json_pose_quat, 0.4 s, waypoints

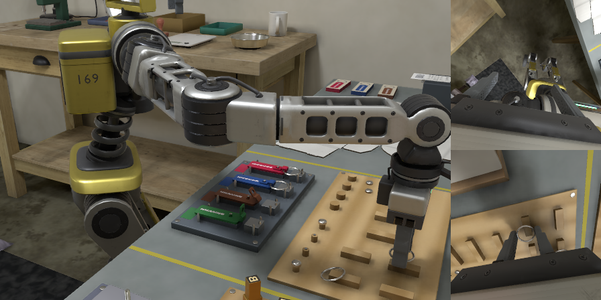R 367 -637 32, 0 0 -100, -68 -74 0, 36. L 180 214 303, 0 0 -100, 0 -100 0, 110. Base. Camera -52 -1162 457, 24 89 -39, 96 -26 0
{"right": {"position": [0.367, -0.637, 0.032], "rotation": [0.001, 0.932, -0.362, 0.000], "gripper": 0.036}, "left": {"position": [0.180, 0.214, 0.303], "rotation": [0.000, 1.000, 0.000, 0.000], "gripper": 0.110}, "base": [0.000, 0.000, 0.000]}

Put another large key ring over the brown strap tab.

{"right": {"position": [0.343, -0.602, 0.078], "gripper": 0.032}}
